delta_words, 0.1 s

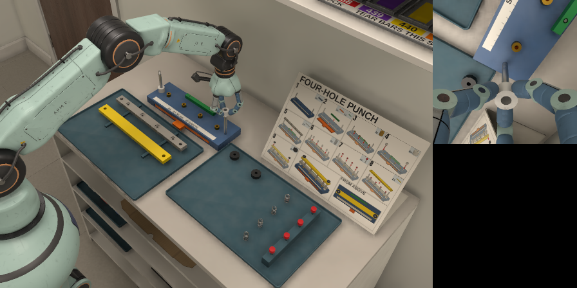R 25 988 1081, 1 100 0, 69 -1 72, 17, tips 0 -16 146, 15 8 146, -15 9 146. Base. Camera 1125, 0 73 69, 100 0 0

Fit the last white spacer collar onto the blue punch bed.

R down 6 close 15t500512494i485491491m516492491
